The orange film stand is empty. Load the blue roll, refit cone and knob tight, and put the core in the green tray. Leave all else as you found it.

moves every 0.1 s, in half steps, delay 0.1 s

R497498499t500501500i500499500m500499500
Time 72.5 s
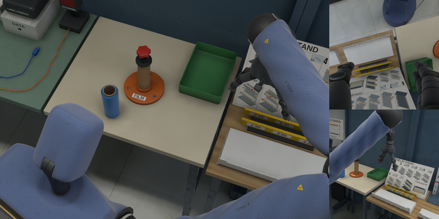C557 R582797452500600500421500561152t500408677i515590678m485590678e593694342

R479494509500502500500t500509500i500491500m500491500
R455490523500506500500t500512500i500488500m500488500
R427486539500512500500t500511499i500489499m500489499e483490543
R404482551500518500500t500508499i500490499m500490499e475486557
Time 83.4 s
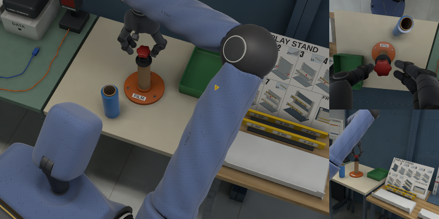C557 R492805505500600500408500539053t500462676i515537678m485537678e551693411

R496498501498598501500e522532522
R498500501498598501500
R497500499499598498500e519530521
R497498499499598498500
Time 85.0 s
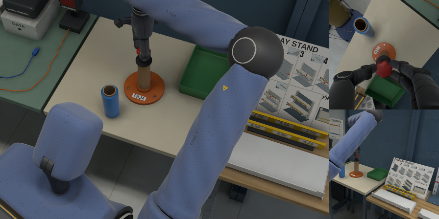C557 R492805504500600500475500597032t500471676i515524677m485527678e556699414

R497496502500398500500
R497498502502396499500e469470482
R497498502502396499500
R495496503502398499500e467472483
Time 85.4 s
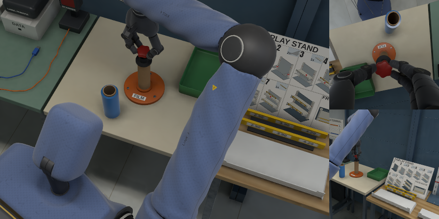C557 R492805504500600500414500552032t500470676i515523677m485527677e549692410

R493496504500398500500
R493498504501396502500e465474483
R493498504501396502500e463472481
R492496503503396501500e462474482
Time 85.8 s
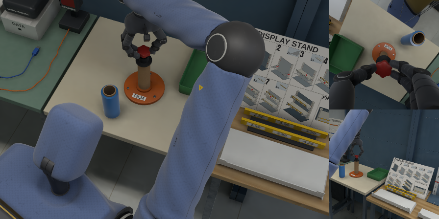C557 R493805504500600499403500477032t500470676i515523677m485526677e542686406

R491498504503394501500e462476482
R491498504501392502500e458476484
R489496502500392500500
R488498503500392500500
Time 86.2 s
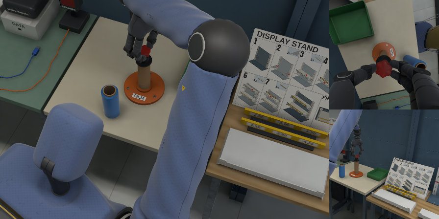C557 R493805504500600499448500415032t500470676i515523677m485527678e532679401

R487498502501392502500
R488496501501392502500e454482485
R487498499501392502500e448482487
R487498499500392500500e449484488
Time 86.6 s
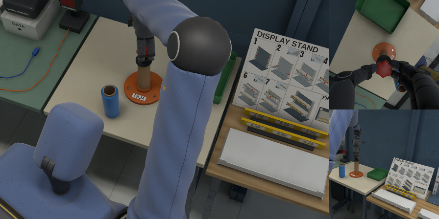C557 R493805505500600500535500406032t500471676i515524677m485527678e519673397

R489498498500392500500e451488492
R488498496501392502500e451490492
R489498495499390503500
R492498496498388501500
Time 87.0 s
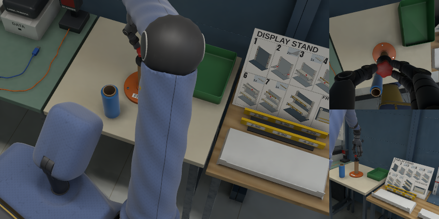C557 R493805505500600500588500452032t500472676i515525677m485529678e510671395

R492498496500388500500
R492498496501388502500e444496499
R495498496498394501500t500510497i500492498m500490498
R496498498500406500500t500501500i500499500m500499500e476502504
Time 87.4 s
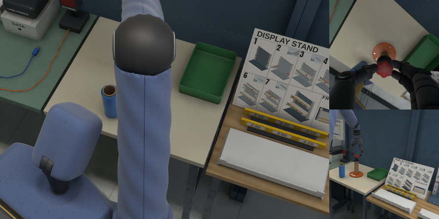C557 R492805505500600500594500534032t500473676i515525677m485529678e497670393

R496498498500414500500t500498500i500501500m500501500e499502503
R499498498498436501500t500497500i500502500m500502500
R499498498498472501500t500497500i500503500m500503500
Rt500493500i500508500m500506500
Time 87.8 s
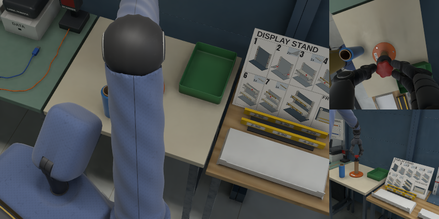C557 R492805505500600500563500578037t500469676i515527677m485531678e492670393

Rt500493500i500508500
Ri500507500
hold
R497498499500524500500
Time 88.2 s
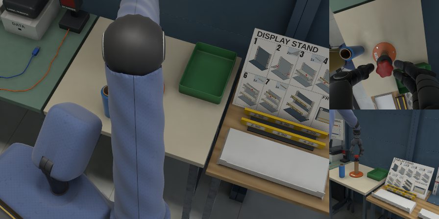C557 R492805505500600500563500578051t500462676i515536678m485536678e492670393

R496498501500568500500
R496500501500600500500
R497500499500608500500
R497498499502610499500
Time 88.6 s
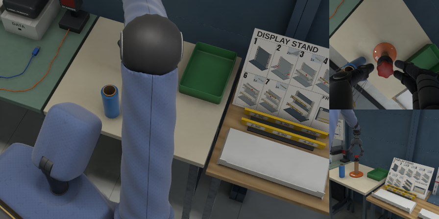C557 R492805505500600500594501533052t500462676i515537678m485536678e500670394

R497496499502610499500
R496498501500608500500
R496498501499608498500e548516518
R498498501499608498500
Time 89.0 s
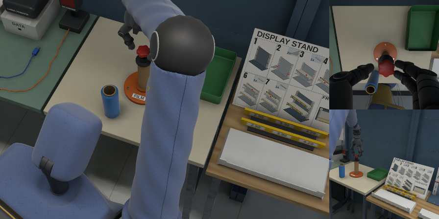C557 R492805505499600500587501451052t500462676i515537678m485536678e515672396

R497498499500606500500e547520517
R499498498500604500500
R499498498499604498500
R500498500499604498500
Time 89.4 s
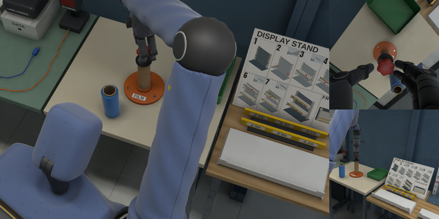C557 R492805505500600500525500403052t500462676i515537678m485536678e525676399

R500500500500602500500e543526522
R500500500500604500500
R499498498500604500500
R499498498499602498500e537528523
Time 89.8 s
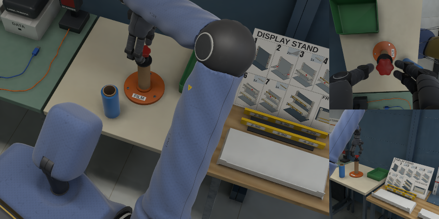C557 R492805505500600500447500415052t500462676i515537678m485536678e536682403

R498498497497600499500
R496498498500600500500e533528521
R499500498500600500500
R498498497498598501500e529530522
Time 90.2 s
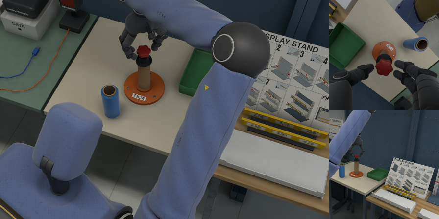C557 R493805505500600501403500476052t500462676i515537678m485536678e545688407

R496498498497598499500
R494498499499598498500
R496500498500598500500e526530521
R496500498500600500500
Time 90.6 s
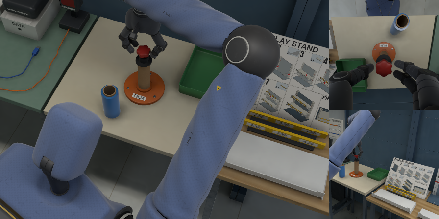C557 R493805504500600500418500558052t500462676i515537678m485536678e554696412

R495498496500598500500
R494498499499596498500e518530519
R496498498497596499500
R494500499500596500500e517526518
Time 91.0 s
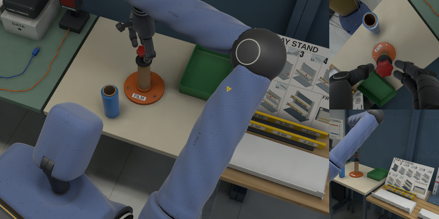C557 R492805504500600500471500596052t500462676i515537678m485536678e557701415

R496500501500594500500t500501501i500499501m500498500
R494498499500572500500t500510501i500491501m500489500e504510509
R496498501500542500500t500512500i500489500m500488499e487488494
R494496499500520500500t500502499i500498499m500498499
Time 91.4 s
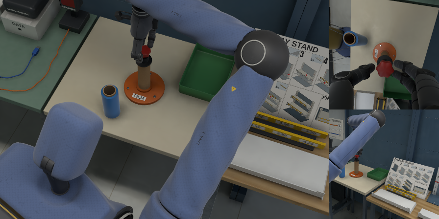C557 R492805504500600500531500595042t500467677i515532678m485531678e560705417

Rt500508497i500495498m500494498e494494499
Rt500515495i500490497m500486496
Rt500518494i500487497m500484496
Rt500515495i500491498m500486496
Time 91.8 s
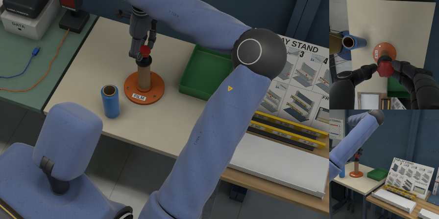C557 R492805504500600500536500593034t500471676i515526677m485530678e558702416

R500498500500470500500t500513495i500493498m500487496
R500496500500430500500
R500496500502408499500t500515495e478474486
R500498500502404499500t500517494i500491497m500486496
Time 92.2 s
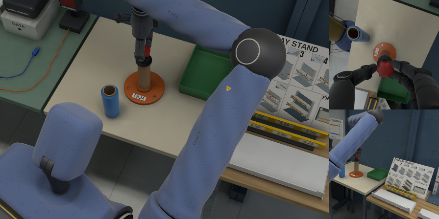C557 R492805504500600500502500600034t500471676i515526677m485529678e558701415

R499496503500402500500t500520493i500490497m500484495e476472485
R499496503500402500500t500521493i500489497
R498496504502402499500e472472483
R499496506502402499500m500484495
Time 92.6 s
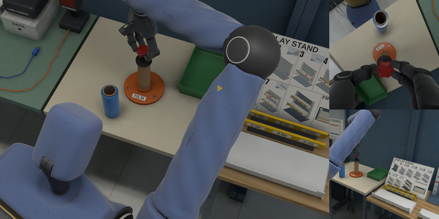C557 R493805503500600500434500575033t500471676i515525676m485528678e552694411

R497496507500400500500e466472484
R497496507500398500500
R496496508503398501500e466472484
R494496509503398501500e463472484
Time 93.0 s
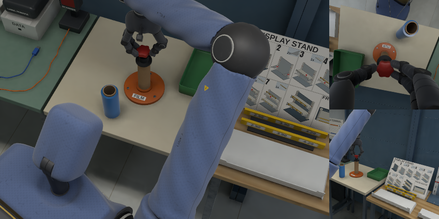C557 R493805504500600499400500509033t500470676i515525677m485528678e545688407

R491496508501398502500e460474486
R491496508500396500500
R488496508503394501500
R487496506503394501500e458478484
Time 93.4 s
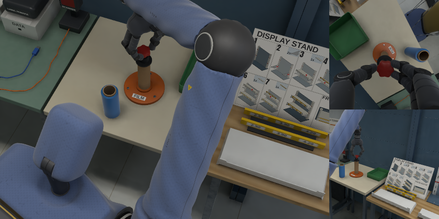C557 R494805504500600499423500436033t500471676i515525677m485528678e536681403

R487496506501394502500e450478485
R486496504500392500500
R485496503501392502500
R484496501501392502500t500520493i500487496m500483495
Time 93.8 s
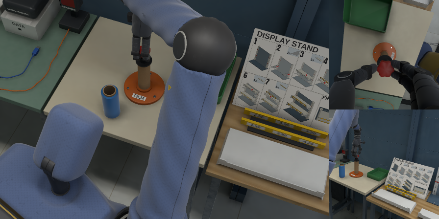C557 R493805505501600499493499400033t500472676i515526677m485528678e525676399

R484496498501392502500e447482489
R483496497500394500500
R485498496501392502500
R487498494501388502500
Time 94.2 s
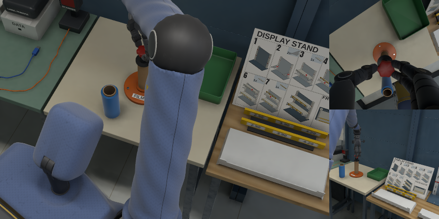C557 R492805506501600499568499427033t500472676i515527677m485529678e513672396

R488498493501388502500e444492491
R490498492500388500500
R493498493500388500500
R494498494498388501500t500515494i500488496m500483495
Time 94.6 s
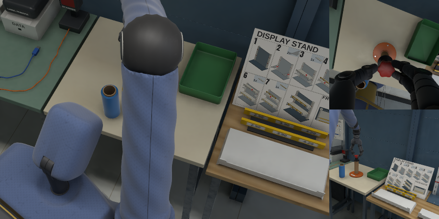C557 R492805505501600500600499503033t500473676i515527677m485530678e500670394

R497498495498398501500t500506498i500495498m500493498e471502503
R497498495499412503500t500499500i500501500m500501500e491502504
R498498497499424503500t500498500i500502500m500502500e512500504
R499498498500454500500t500497500i500503500m500503500e518502505
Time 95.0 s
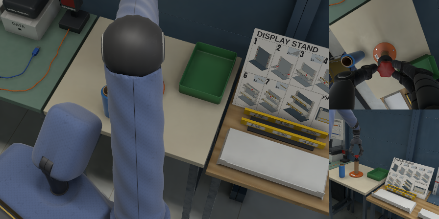C557 R492805504500600500572500569036t500471676i515528677m485531678e492669393

R497498499500486500500t500497500i500504500m500503500
Rt500492500i500507501m500506500
hold
Rm500502500
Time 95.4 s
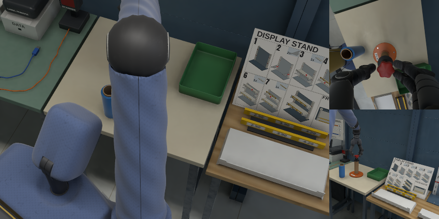C557 R491805504500600500563500578048t500465676i515534678m485536678e494669393

R499498498500508500500i500502500
R499498498500546500500
R500498500500586500500
R500498500500606500500t500500501
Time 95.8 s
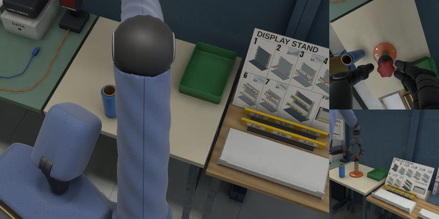C557 R491804504500600500580500560053t500462676i515537678m485537678e497669393

R500498500500608500500e554508510
R497498499499608498500
R497498499499610498500
R497498499500608500500
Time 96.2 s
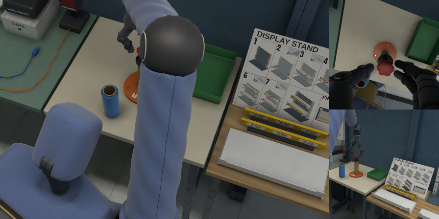C557 R492804504500600500598500481053t500462677i515537678m485537678e510671394

R499498498500608500500
R499498498499608498500e545518518
R498498501499604498500
R496498501499602498500
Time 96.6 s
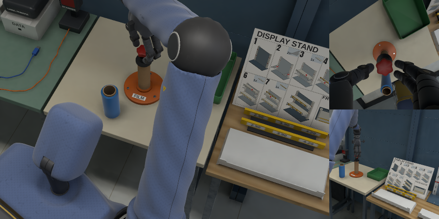C557 R492804504500600500553500415053t500462677i515537678m485537678e523674397

R496498501500604500500e544524519
R497500499500604500500
R497498499499602498500
R496498501499602498500e538528525
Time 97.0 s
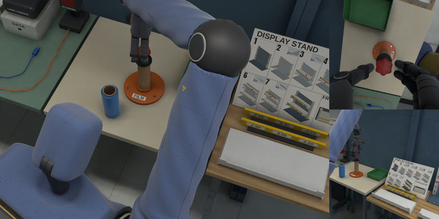C557 R492804504499600500467500406053t500462677i515537678m485537678e536681402

R496500501499604498500
R497498499500604500500e535530525
R497498499500602500500
R496500501499600498500e531530525
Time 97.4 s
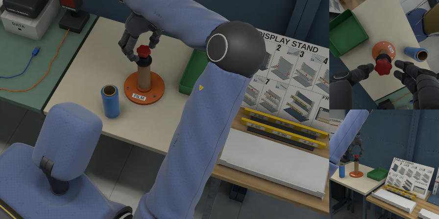C557 R492804504500600500414500449053t500462677i515537678m485537678e542685405

R496500501497598499500
R496498501500598500500e527530523
R498498501500600500500
R497498499500600500500e526532521
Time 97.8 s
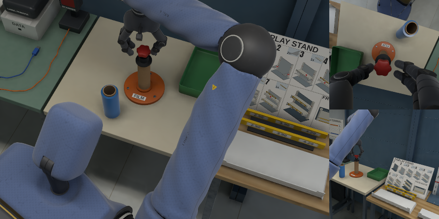C557 R492804505500600500403500523053t500462677i515537678m485537678e549692410

R497500499500598500500
R497498499498598501500e522530522
R498498501497598499500
R497500499499598498500
